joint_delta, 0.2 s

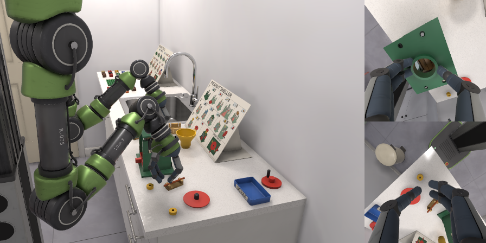R joints -36 -12 133 -39 -103 -123, 358 -103 153, 0 0 -100, -81 59 0, 14, tips 0 -16 145, 12 15 147, -12 15 147. L joints 8 -7 136 26 -99 147, 410 225 191, -3 2 -100, 81 -59 -4, 44, tips 0 30 144, 12 -31 146, -12 -31 146. Torso joints 774. Base. Camera 115 -904 709, 32 86 -39, 94 -33 3

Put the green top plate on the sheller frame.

R500500500500500500499t500500500i500500500m500500500 L500492492498515493485t500469489i500526492m500526492 B500500500
